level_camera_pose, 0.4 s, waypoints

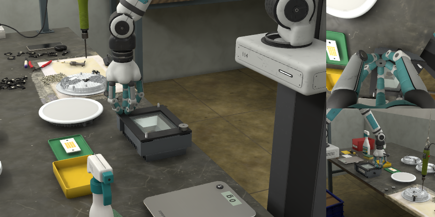R -116 627 1478, 0 100 0, 93 0 -36, 20, tips 0 -19 146, 18 -6 146, 11 15 146, -10 14 146, -16 -5 146. Camera 716, 0 39 92, 100 0 0
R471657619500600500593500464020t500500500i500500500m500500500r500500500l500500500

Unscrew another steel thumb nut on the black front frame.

R471657620500600500591500459022t500498500i501500500m501500500r499501500l499500500
